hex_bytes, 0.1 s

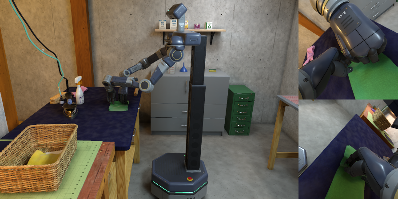R -194 622 1789, 0 100 1, -2 1 -100, 0, tips 14 36 125, 21 52 126, 4 50 126, -12 47 122, -27 49 109. L -291 622 1791, 0 100 -1, -2 -1 -100, 0, tips 15 -37 125, 22 -52 126, 4 -51 126, -13 -47 122, -27 -49 110. Base. Camera 1511, 0 32 95, 100 0 0

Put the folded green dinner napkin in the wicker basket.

8017FF79D800800800FEB80080080080080080080080080080080080080080080080580179E800800800FFF800800800800800800800800800800800800800800800800800800
